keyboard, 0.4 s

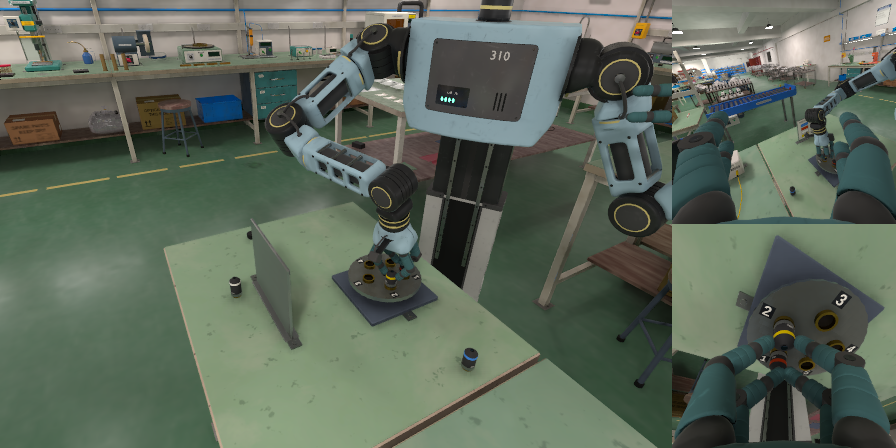R 140 505 671, 15 96 23, -83 0 55, 18, tips 19 -16 130, 19 17 131, -19 6 127, -19 -5 127. L 452 120 513, -100 7 -2, -1 16 99, 112, tips 19 66 131, 19 -66 131, -19 -66 131, -19 66 131. Base. Camera 596, 1 51 86, 100 -2 0

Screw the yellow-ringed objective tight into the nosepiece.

R> d5 s13 e50 x15 L> w1
